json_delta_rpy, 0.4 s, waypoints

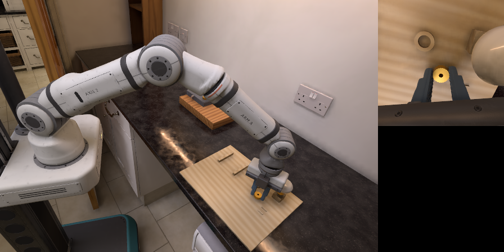R 680 -257 27, 0 0 -100, 65 -76 0, 24. Base. Camera 306 -626 631, 24 76 -60, 97 -25 7

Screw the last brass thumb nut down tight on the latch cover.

{"arm": {"position": {"x": -0.3, "y": 17.9, "z": 93.2}, "rotation": {"roll": -0.2, "pitch": -0.9, "yaw": 2.6}, "grip": 0.00}, "base": {"forward": 0.1, "left": 0.0, "turn_left": 0.0}}
